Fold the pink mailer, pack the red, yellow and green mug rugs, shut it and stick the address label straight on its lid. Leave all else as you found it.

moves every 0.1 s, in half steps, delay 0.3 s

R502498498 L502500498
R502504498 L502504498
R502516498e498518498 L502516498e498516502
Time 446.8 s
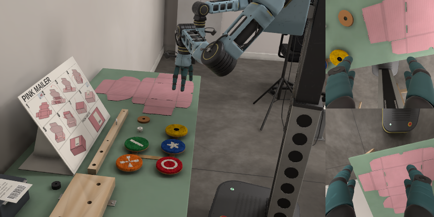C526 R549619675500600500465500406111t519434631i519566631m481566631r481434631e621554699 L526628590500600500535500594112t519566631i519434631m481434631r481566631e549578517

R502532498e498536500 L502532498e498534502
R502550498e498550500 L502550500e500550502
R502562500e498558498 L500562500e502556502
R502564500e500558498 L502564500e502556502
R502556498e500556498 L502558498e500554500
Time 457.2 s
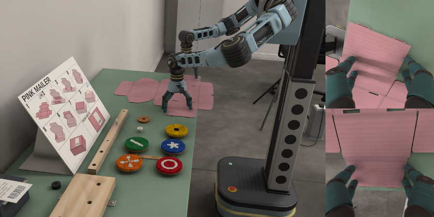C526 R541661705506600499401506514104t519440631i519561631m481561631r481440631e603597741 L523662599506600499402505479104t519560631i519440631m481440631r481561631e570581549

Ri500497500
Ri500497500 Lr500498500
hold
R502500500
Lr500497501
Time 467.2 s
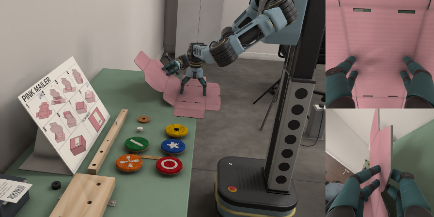C526 R509648680452499412432564536000t519496629i519508630m481506630r481494630e599607715 L545662647499600501401499513101t519559632i519441631m481441631r481557632e564589574

R544474494521482555500e526510517 Lr500500501
R544478494522480552500 Lt500501500i500502501m500502501r500501500
R544482494522478550500 Li500502501
R534488496520480541500t500521487i500462471r500537469
R520494497 Li500501500m500501500
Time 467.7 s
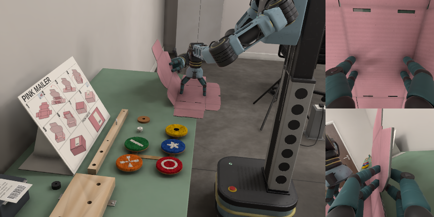C526 R517641679462493408411531534000t519497628i519508630m481506630r481493631e604609716 L545662647499600501401499513102t519558632i519440631m481440631r481557632e564589574

R508498498510492510500
Lr500501500
Rt499520488m500464470
hold
hold
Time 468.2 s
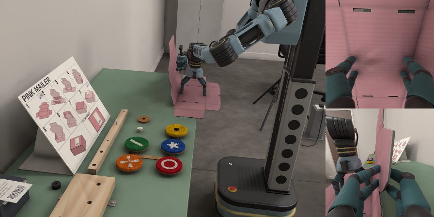C526 R523639678474492404404505526000t519497628i519508630m481506630r481493631e605610718 L545662647499600501401499513102t519559632i519440631m481440631r481557632e564589574

hold
hold
R498502498t500520489r500538468
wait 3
L502496498
L500482492
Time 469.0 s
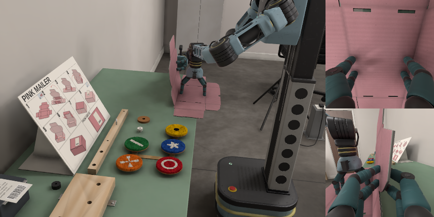C526 R523639678474492404403505525000t519497628i519508630m481506630r481493631e605609718 L545662647499600501401499513102t519559632i519440631m481440631r481558632e564589574

L500464465
Rt499519489r500538466 L499454434
L498464400t500501500i500499500m500499500r500502500
L491480381
L491494408
L494498448
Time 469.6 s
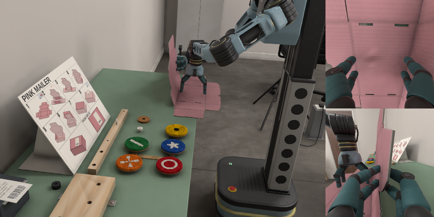C526 R523639678474492404403505525000t519496628i519508630m481506630r481493631e605610718 L544657640499600501401499513102t519559631i519441631m481441631r481558632e564587569

R502504500
hold
hold
R502498500500500500500t500519490m500464469r500539466
hold
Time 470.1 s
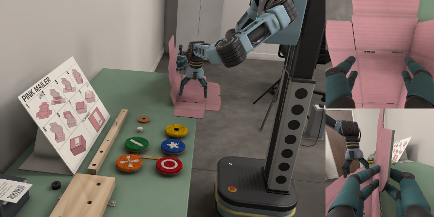C526 R523639678474492404403505525000t519496628i519508630m481506630r481493631e605610718 L543655626500600501401500513104t519560631i519440631m481440631r481560631e567583555

hold
hold
hold
R504502499510500500500 L496500456
R508500498515502501500 L490500412
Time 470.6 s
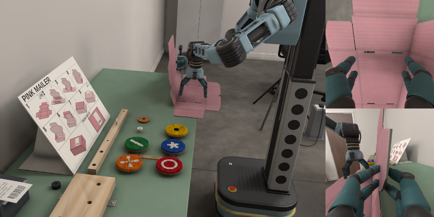C526 R523638678474490404403506525000t519496629i519508630m481506630r481493631e605610717 L543655626500600501401500513104t519560631i519440631m481440631r481560631e567583555

L486500376500498500500
L485500364
R504502499508500500500i500463472r500539465 L483502364
R502504500 L481506371
Rt499518491 L478522404
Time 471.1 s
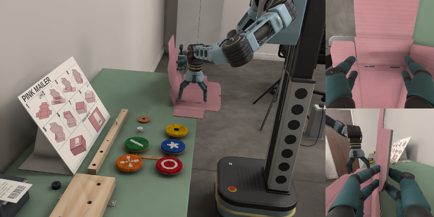C526 R524638678473493404404505527000t519496629i519508630m481506630r481493631e608611718 L541655609500600501401500512104t519560631i519440631m481440631r481560631e573578543

L478538441
L486548474
R504504499509498502500 L492546492
R516502498516492515500 L498532498
R528498496521486530500
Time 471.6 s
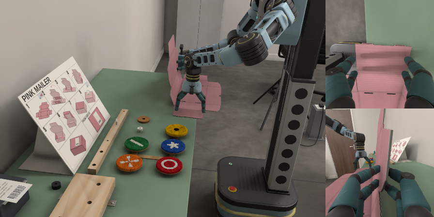C526 R524638678473493404404505527000t519496629i519508630m481506630r481493631e608611718 L536661590500600501401500512104t519560631i519440631m481440631r481560631e580575535

R536500494526480541500 L502520500
R539502493527478545500m500464468r500539463 Lt500499500
R541506493525478548500 Li500501501r500500499
R541508493525478548500 Lm500502501
R541512491525478548500 Lt500499500
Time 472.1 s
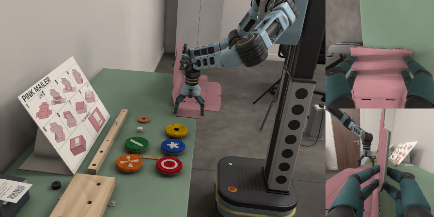C526 R529637677481496402403486520000t519496629i519508630m481506630r481493631e609611719 L535662590499600501401499512105t519560631i519439630m481439631r481560631e579576536

R539514491527478547500 Li500502501
R539518491529478547500
R537520492531478546500i500464474 Lm500503501
R535522490533478546500 Li500503501
R533524490535480547500t499520489i500466475
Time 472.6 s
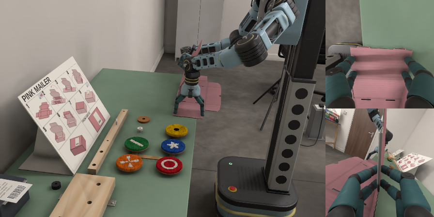C526 R539639676497504400412452501000t519495630i519507629m481506630r481493631e611612721 L535662590499600500401499512105t519560631i519439631m481439631r481560630e579576536

R533526490537482547500 Lr500500501
R531528491539484546500i501467477 Lm500503502
R529530491539484546500 Li500503502
R525530492538486542500t500522488i500469479 Lm500504502
R515524494530492532500
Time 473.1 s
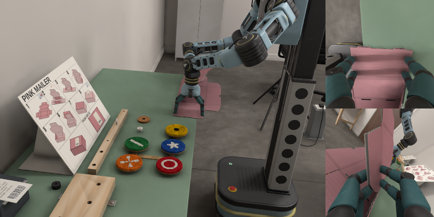C526 R548644674509528404438426473000t518493630i519505628m481505630r481493631e617613725 L535662590499600500401499512105t519561631i519439631m481439631r481560631e579576536

R507516496519498520500t500523487i500470481 Lt499498501m500504501
R502508498510502510500
R500506498507504505500 Li500504501
R500506498507504503500t500524486i500472481m500464469
hold
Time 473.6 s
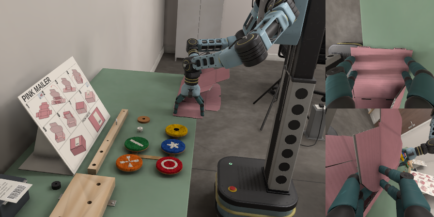C526 R552648673509545411457421456000t518492631i519504627m481506630r481493631e622613727 L535662590500600501401500512105t519560631i519439631m481439631r481560631e579576536

R500504498505504503500
Rt500525486i500472482r500540462 Li500504501m500504501r500499501
R498504498
R498504498504504501500
Ri500473483 Li500504501
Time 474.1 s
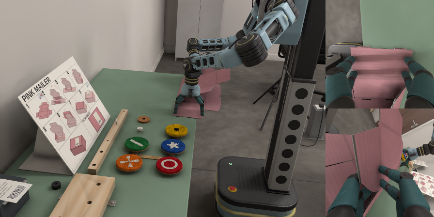C526 R552649673508547412459421454000t518492631i519504628m481506630r481493631e623613728 L535662590500600500401500512105t519560631i519440631m481439631r481560631e579576536

R498506498505504503500
hold
R500506498
R498504498504504501500 Lm500504501
R498504498506504501500 Lt500497501
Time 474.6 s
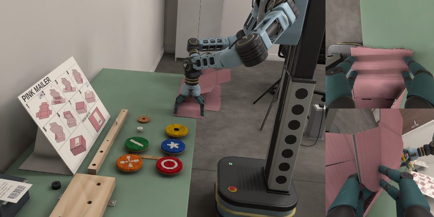C526 R552649673508548413461421453000t518492631i519504628m481506630r481493631e623613728 L535662590499600501401499512104t518560631i519440631m481440631r481561631e579576536

R498504498t500525485i500474484r500540461
R498504498505506503500 Lr500498500
R498506498 Lm500505501
hold
R498504498504504501500
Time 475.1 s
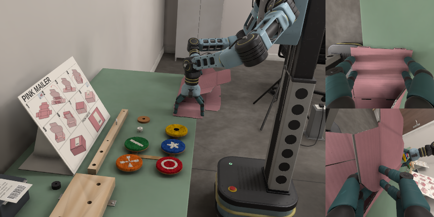C526 R553649673508549413462421452000t518492631i519504628m481506630r481493631e623613728 L535662590499600501401499512104t518560631i519440631m481440631r481560631e579576536

Ri500474485
Li500505502m500505502
hold
hold
R488492501490512482500t500514494i500487494m500479487r500525484
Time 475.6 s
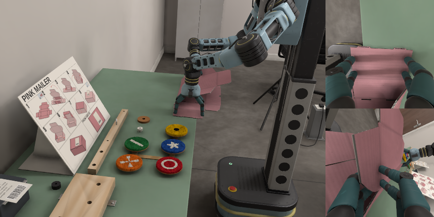C526 R553649673508550414463421451000t518492631i519504628m481506630r481494631e624613728 L535662590499600500401499512105t518560631i519439631m481439630r481560631e579576536

R480482503475520465500t500501500i500500499m500501500r500501500
R474474502466526450500t500498500i500502500m500502500r500498500 Lm500506502
R470472503463530447500t500496499i500504500m500504500r500496499
R466472502463530447500t500490499i500512502m500510500r500489499
R462474505465530446500t500476499i500529503m500523501r500476498
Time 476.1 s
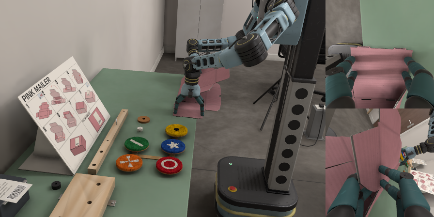C526 R551647674508538408447423464000t518490632i519505628m481508630r481491632e621613726 L535662590499600500401499512104t518560631i519439631m481439631r481560631e579576536

R462478505467530444500t500468500i500546500m500533501r500466499
R460480505469530444500t500464500i500559494m500539501r500462500 Li500506501r500499501
R458482505473532443500t500469501i500550493m500538500r500464500
R456486506476530440500t500479500i500526498m500527499
R454490506476530440500t500488499i500506501 Li500506502m500507502
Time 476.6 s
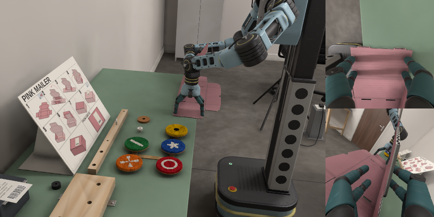C526 R543641675497512401415447496071t518458631i519546631m481537632r481461631e617613722 L535662590499600500401499512104t518560631i519439631m481439631r481560631e579576536

R452492507476530440500i500494504 Lr500498501
R452498507476530440500
R453502511476528442500
R465504528477526446500i500497501
R481506552480522455500i500497501e514500515
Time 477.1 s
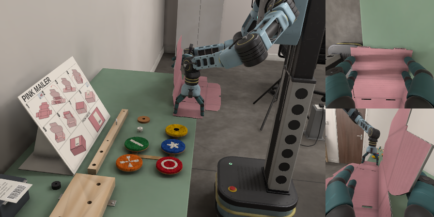C526 R533638676478499403403490522111t518436631i519569630m481563631r481436631e616614719 L535662590499600500401499512104t518560631i519440631m481440631r481560631e579576536

R506506579487516470500i500497501
R524506597495508487500
R542504595511496502500
R549500579525488513500
R550494550540480522500
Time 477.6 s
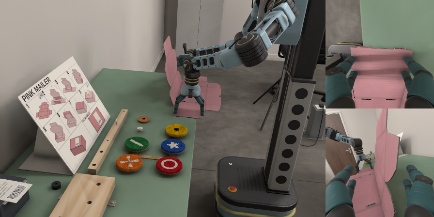C526 R530639686464495407409521535111t518436631i519565631m481564631r481436631e618614721 L535662590499600501401499512104t518560631i519440631m481440631r481560631e579576536

R549490524551476527500
R547488508556474528500
R548488501558472530500 Lt500497501m500507502
R545490498558470530500
R542490495556470530500
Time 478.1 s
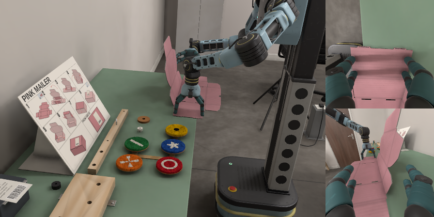C526 R540638699472515405404503528111t518436631i519564631m481564631r481436631e625612731 L535662590499600500401499512104t518560631i519440631m481440631r481560631e579576536

R532492487554468531500
R524498478554464529500 Lr500498500
R513502466552460529500 Lm500508502
R503506458551458527500 Li500506502
R495510450549458528500 Lt500496501
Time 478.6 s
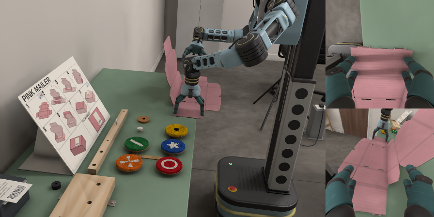C526 R550637699485549414403474502111t518436631i519564631m481564631r481436631e633608740 L535662590499600500401499512104t519560631i519440631m481440631r481560631e579576536

R487512445547456528500
R485514442547456526500
R484514440547456526500 Lr500498501
R484516440547456526500
R486514440547454528500 Li500507502
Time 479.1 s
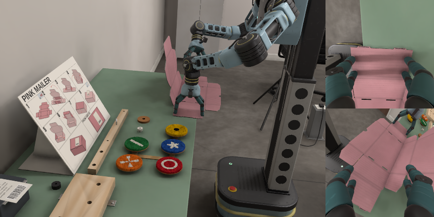C526 R550640690496576435416462461111t518436631i519564631m481564631r481436631e627605743 L535662590499600500401499512104t519560631i519440631m481440631r481560631e579576536

R486514440547454528500
R486516440549454526500
R482526440549454524500
R478536439548454520500 Lt500496502
R471552445543456511500
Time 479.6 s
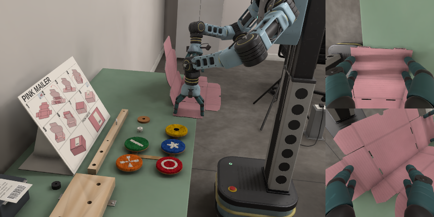C526 R547643678496593464443468424111t518436631i519564631m481564631r481436631e614605738 L535662590499600500401499512104t519560631i519440631m481440631r481560631e579576536

R466564452539460501500
R467570462532468495500
R473568473523476495500 L502518500
R482560484 L502506500m500508503
R490552494506494499500 L504492499
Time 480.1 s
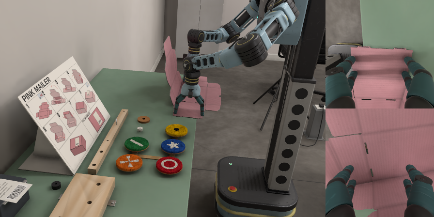C526 R542653667495600494474493404111t518436631i519564631m481564631r481436631e599604726 L535662590499600500401499512104t519560631i519440631m481440631r481560631e579576536

R496534499 L515472501504492507500t500496501
L528454504508482517500m500507502
L541456507513472528500t500501499i500498500m500499499r500501500
L549470509516466533500t500503499i500495499m500495498
L556484512519462537500m500494498
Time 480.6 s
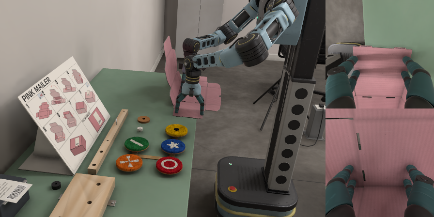C526 R538662665497600501483500401111t519436631i519565631m481564631r481436631e594603717 L537659590496600502400495508095t519557633i519446633m481446634r481559632e582573533

Rt500501501i500499501m500501500r500501500 L560488513521460538500t500502499i500496498m500495498
L560488513521460538500i500498499
Ri500498501 L559488515521460538500
L559490515519460539500
L555490514519462537500
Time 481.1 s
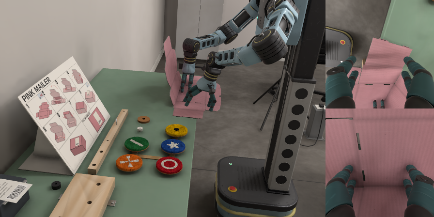C526 R538662665497600501483500401111t519435631i519565631m481564631r481435631e594603717 L548654592468594509407470479103t519560631i519441631m481441631r481560631e594568525

L538492512514474527500
Rt500502501
Rm500502499r500502501
hold
hold
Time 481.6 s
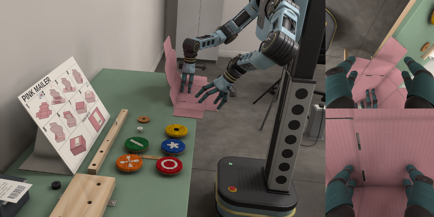C526 R538662664497600501483500401111t519435631i519565631m481563631r481435631e594603717 L558652594446584509423455455103t519560631i519440631m481440631r481560631e599570523

hold
Rt500502501
hold
Ri500497502 L496502501
Rt500503501
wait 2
L529512520516490500500t500494500i500505500m500507500r500495500
Rm500501500 L558522538533482501500t500488500i500512500m500513500r500489500
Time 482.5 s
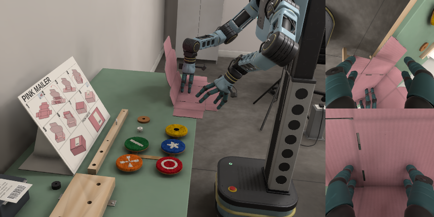C526 R538662665497600501483500401111t519436631i519565631m481564631r481436631e594603717 L558652595445583509424454455103t519560631i519440631m481440631r481560631e599570523

Ri500496501 L581530551546474502500t500488500
L589532556550472503500t500488500i500511500m500512500r500490500
L591532555550472503500t500488500i500511500m500512500r500490500e522550515
Rt499503500 L591532555550474503500t500488500i500511500m500512500r500489500
L591532557552474502500t500488500i500511500m500512500r500490500
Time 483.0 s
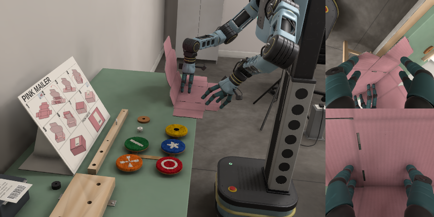C526 R538662665497600501483500401111t519436631i519565631m481565631r481436631e594603717 L565655600443581517428461442085t519550631i519449631m481449631r481552632e601574524

L590536560549474501500t500489500i500511500m500512500r500489500
Ri500495502 L579546568545476500500t500495500i500511500m500506500r500489500
L563558580537482500500t500495500i500505500m500505500r500490500
Rt500503502m500500501 L532564587523488501500i500505500m500504500r500495500
L497560585i500505499m500505500r500496499
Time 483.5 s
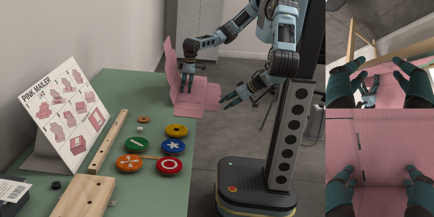C526 R538662665497600501483500401111t518436630i519565631m481565631r481436631e594603717 L586662613436569533445489417050t519531631i519465631m481467631r481537632e609589531

L458540569t500489497i500518496m500517496r500484496e482548557
Ri500495502m500499500 L434512550t500499500i500502500m500501500r500498500
R500520500502502500500 L437476531499502496500t500502500r500501500
L453448517r500506501
Ri500494502 L465430510499502494500
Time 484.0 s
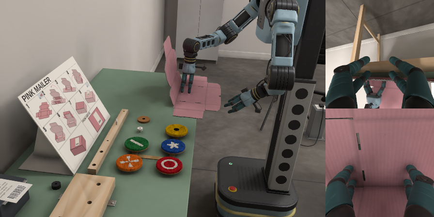C526 R538662665497600501483500401111t518436631i519565631m481565632r481436631e594603717 L590673629432563537452500412036t519526631i519474631m481474631r481527631e611603543

L463422508496500493500i500498500
R504520501 L451424509491500486500r500502501
Rr500502501 L441432510486500476500
Rt500504502 L429444512482500467500
Rm500499500 L424458515479496462500
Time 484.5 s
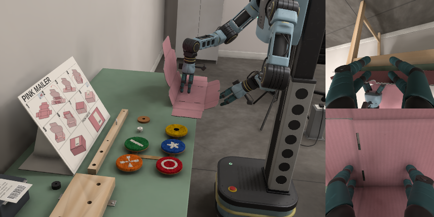C526 R538662664497600501482500402111t518435631i519564631m481564631r481436631e594603717 L580662633435567536452500412039t519528631i519472631m481472631r481527631e605600541

L422474520481484461500e428512551
Rt500505501m500500499 L425488523483472463500
L432502524486462464500r500504500
Ri500495503 L437512523488460466500
Ri500494503 L456512514492470475500
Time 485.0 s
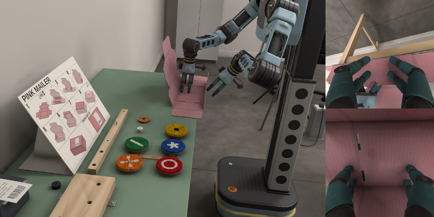C526 R538662664497600501482500402111t518435631i519564631m481564631r481436631e594603717 L566653635451584523457501410040t519528631i519472631m481472631r481526631e592601548

Rr500502500 L475508508494482485500r500504501
Rm500499501r500502500 Lr500504501
L492502500499498496500
Ri500493503 L491504498
L491504498500500498500r500504502
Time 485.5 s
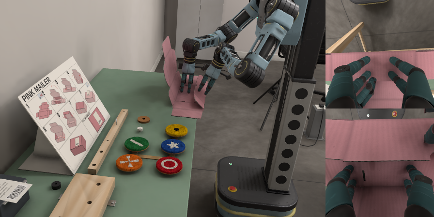C526 R538662665497600501482500402111t518436631i519565631m481565630r481436631e594603717 L557655639465593508478500402040t519528631i519472631m481472631r481527630e587605559

L491504498500500498500
L491504498499498496500r500505502
Ri500492502 L491506498
Rt501504502
Rr500501501 L491506498500500498500
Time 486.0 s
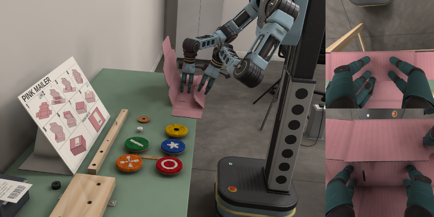C526 R538662665497600501482500402111t518436631i519565631m481564631r481437631e594603717 L557655639466594507479500402040t519528631i519472631m481472631r481527631e587605560

L489506498r500506502
hold
hold
L491506498
Rr500501500 Lr500507501
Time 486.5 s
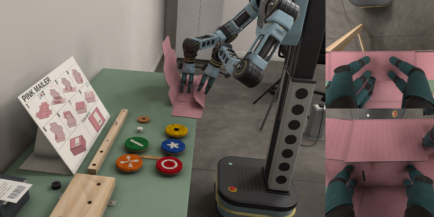C526 R538662664497600501482500402111t519436631i519565631m481564631r481436631e594603717 L556655639467594506481500402040t519528631i519472631m481472631r481527631e587605560

hold
Ri500492502
Rt500505501 L501502496503508505500t500512500i500488500m500488500r500521500
Ri500491503m500499501 L516496488506520517500t500524501i500476500m500473500r500537498
L544494478508532527500t500523500i500476500r500541496
L575496468512536534500m500483499r500535493
R504518501 L596498455513534532500r500522493
L601500440512530526500r500511496
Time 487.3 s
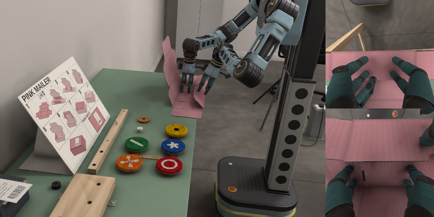C526 R538662664497600501482500402111t519436631i519565630m481564631r481436631e594603717 L557654639464593509477500403058t519538631i519464632m481463632r481538632e587605558

Rt500505502 L582502420506518509500r500498501
Rm500499500 L546506397499502488500r500485505
L514508382491488469500r500481505
L492510375487480460500
L485510372483476455500r500491502
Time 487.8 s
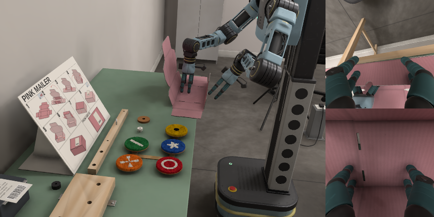C526 R538662664497600501482500402111t519436631i519564631m481564631r481436631e594603717 L575654627451584525456501410089t519553631i519447631m481446631r481571626e600593536

Rt499505502 L483510371483476453500
Ri500491504 L483510371483474453500
L483510371483474453500
L482508402484478458500
Rt500506502 L478510458489482468500
